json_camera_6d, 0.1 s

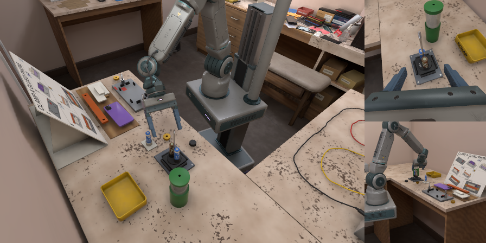R -54 30 768, 27 96 4, -91 27 -31, 84. Camera 1532, 3 -71 -70
{"arm": {"position": [-0.054, 0.030, 0.768], "rotation": [0.312, -0.047, -0.949, -0.910, 0.270, -0.313], "gripper": 0.084}}

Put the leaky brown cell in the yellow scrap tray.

{"arm": {"position": [-0.053, 0.032, 0.769], "rotation": [0.320, -0.045, -0.946, -0.905, 0.282, -0.319], "gripper": 0.084}}
